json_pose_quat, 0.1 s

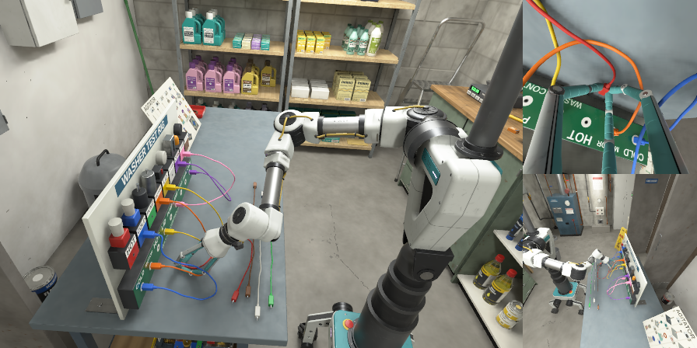R 682 91 14, 67 7 -74, -5 100 5, 5, tips 0 -20 198, 3 1 199, -4 0 200. Base. Camera 395 642 783, 10 -81 -57, -99 -16 6
{"arm": {"position": [0.682, 0.091, 0.014], "rotation": [0.358, -0.016, 0.933, 0.033], "gripper": 0.005, "thumb": [0.000, -0.020, 0.198], "index": [0.003, 0.001, 0.199], "middle": [-0.004, 0.000, 0.200]}, "base": [0.000, 0.000, 0.000]}

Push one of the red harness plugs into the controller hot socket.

{"arm": {"rotation": [0.358, -0.016, 0.933, 0.034], "gripper": 0.038, "thumb": [0.000, 0.003, 0.189], "index": [-0.030, -0.018, 0.180], "middle": [0.032, -0.019, 0.179]}}
